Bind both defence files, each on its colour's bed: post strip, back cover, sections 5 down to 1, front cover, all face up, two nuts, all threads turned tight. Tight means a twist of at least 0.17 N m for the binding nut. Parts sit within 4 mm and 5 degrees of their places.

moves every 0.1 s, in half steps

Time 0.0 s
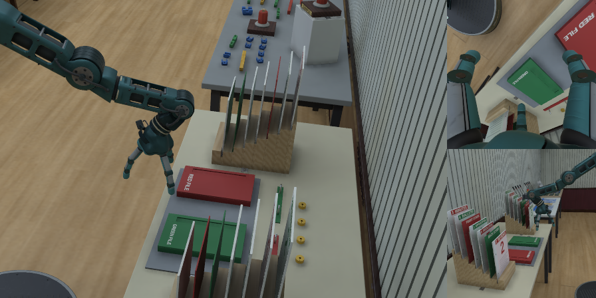C535 R469745565500600500599500511148t500416653i573542653m427542653e426662563

hold
R500496500e500496500
R500490500e500490500
R500486500e500486500
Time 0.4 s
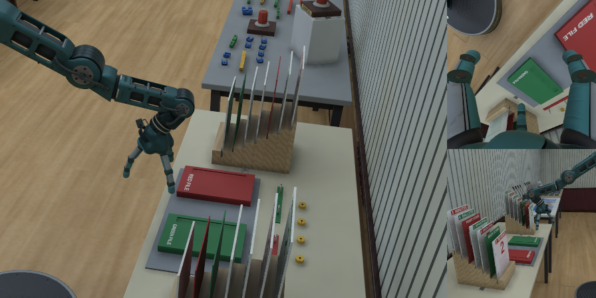C535 R469744565500600500599500511148t500416653i573542653m427542653e426661563

R500490500e500490500
Re500496500
hold
hold
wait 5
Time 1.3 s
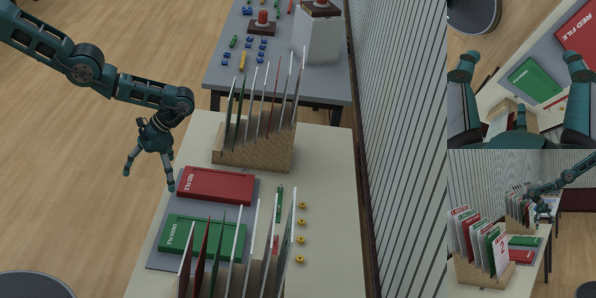C535 R469743565500600500599500511148t500416653i573542653m427542653e426660563

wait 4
R498506498502486498500t500505500i496498500m504498500
R498512496504468498500t500510500i491495500m509495500
R494518497504450496500t500512500i490494500m510494500
R491520495506438495500t500510500i491495500m509495500
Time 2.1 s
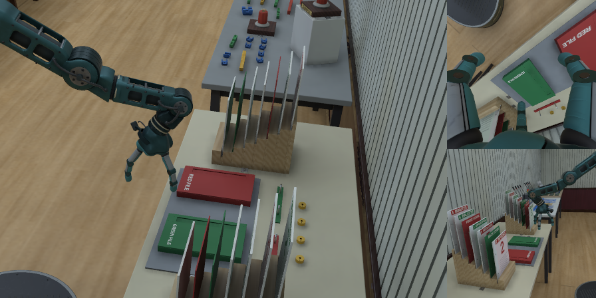C535 R469745565502600502595498531133t500425653i565537653m435537653e423664564

R485520494506428495500t500507500i491495500m509495500
R481512494506424495500t500505500i491495500m509495500
R471504495504420496500t500505500i491495500m509495500
R463494496504420496500t500506500i491495500m509495500
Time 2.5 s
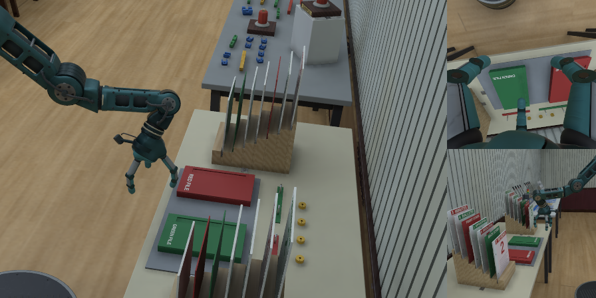C535 R465748564502600507565493575112t500433653i555532653m445532653e411677565

R453480497502420498500t500507500i490494500m510494500
R443470498502420498500t500508500i490494500m510494500
R436460499500420498500t500508500i490494500m510494500
R430452500500420496500t500508500i490494496m510494496
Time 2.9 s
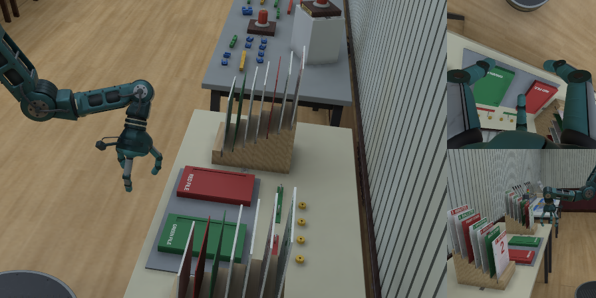C535 R453742563499600509513491599089t500442653i543525653m457525653e391689564

R426444500498420496500t500508499i490494491m510494491
R420440501498420496500t500508499i490494487m510494487
R416438503496420496500t500510498i490494487m510494487
R416436501496422496500t500512493i490494492m510494492
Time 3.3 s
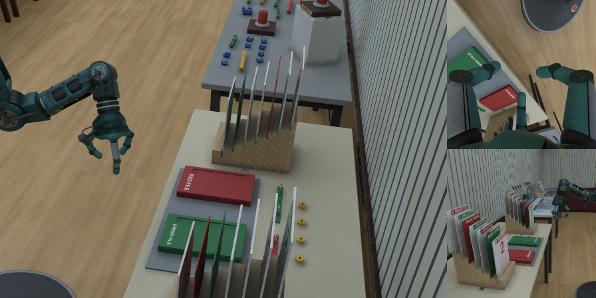C535 R437730563498600505457494590061t500452652i530517641m470517641e371696562

R420438501496424496500t500511490i490494496m510494496
R428442502496430496500t500512487i491495499m509495499
R442454502496444496500t500512490i495497499m505497499
R458466503498460498500t500510494i495497499m505497499
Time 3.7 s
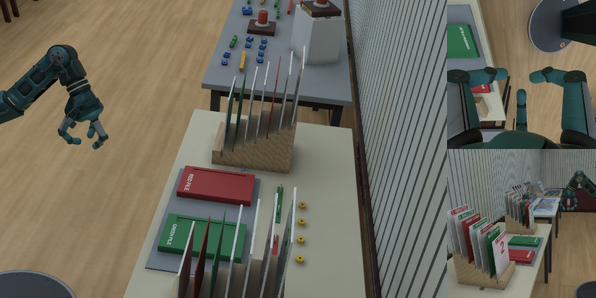C535 R421718563500600500419499559035t500468639i520511637m480511637e355698558

R478482500500478500500t500507498i497498500m503498500
R494494501500492500500t500505500
Rt500504500
Rt500503500
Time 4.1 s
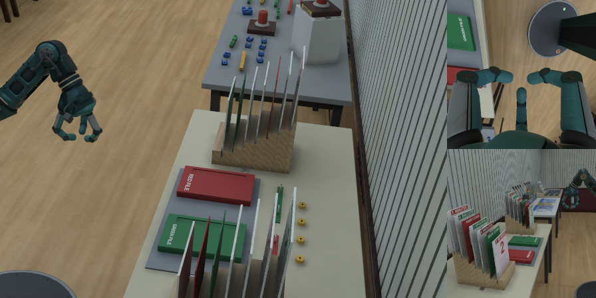C535 R418715563500600500414500551025t500476637i517510637m483510637e353698557

Rt500504498i496498497m504498497 B500500501
Rt500504500i500500499m500500499 B500500511
Rt500503499i496498498m504498498 B500500528
R500500502t500501501i502501502m498501502 B500500542
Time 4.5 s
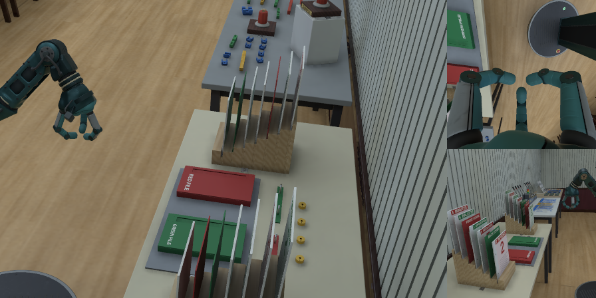C535 R418715565500600500412500548020t500480636i515509635m485509635e353698558

B500500542
Ri502501501m498501501 B500500530
B501500512
R500500498 B507500501
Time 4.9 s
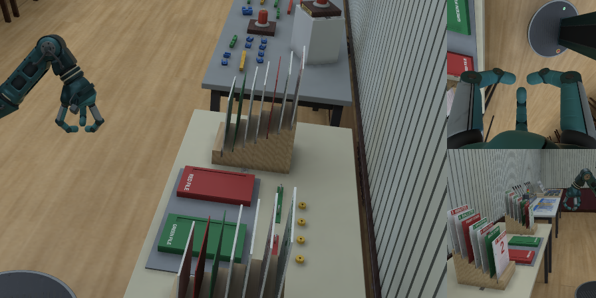C535 R417715573500600500408500540022t500480637i516509636m484509636e353698559

B517500497
B528500498
R508504502 B537500499
B546500499
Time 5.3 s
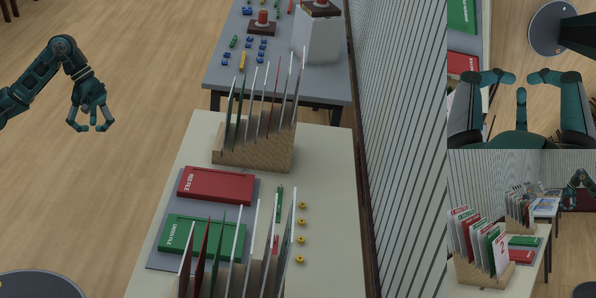C535 R426715575500600500408500540022t500480637i516509636m484509636e363698562

B553500499
B560500499
B565500499
B568500499
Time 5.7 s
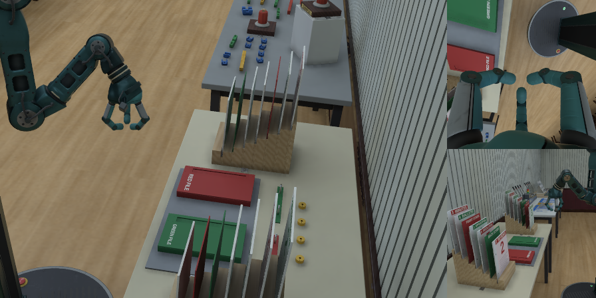C535 R451715580500600500409500541022t500480637i516509636m484509636e386698567

B570500499
B571500499
B570500499
B567500499
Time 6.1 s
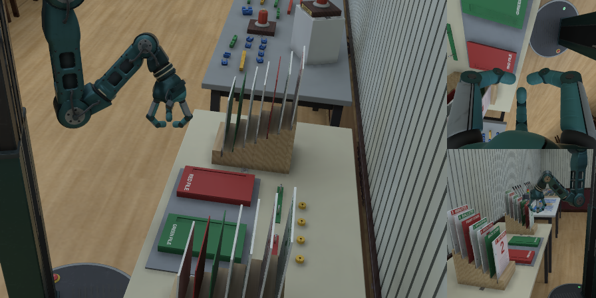C535 R480716586500600500409500541022t500480637i516509636m484509636e415698573

B563500499
B557500499
B550500499
B543500499
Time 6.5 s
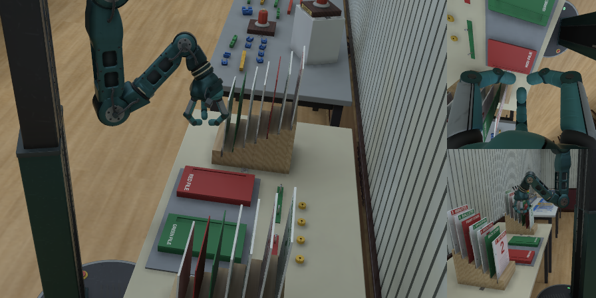C535 R504716592500600500409500541022t500480637i516509636m484509636e439698579

B534500499
B524500499
B514500500
B506500498
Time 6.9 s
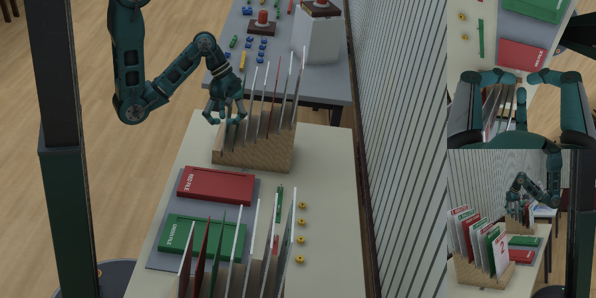C535 R516716594500600500409500541022t500480637i516509636m484509636e450698581

B503500487
B505500470
R500500498 B510499453
B513499440
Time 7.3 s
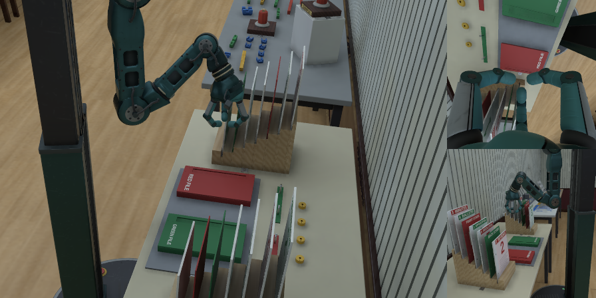C535 R517715588500600500412500548022t500480637i516509636m484509636e453698580

B515499433
B516499431
B515499434
B513499442
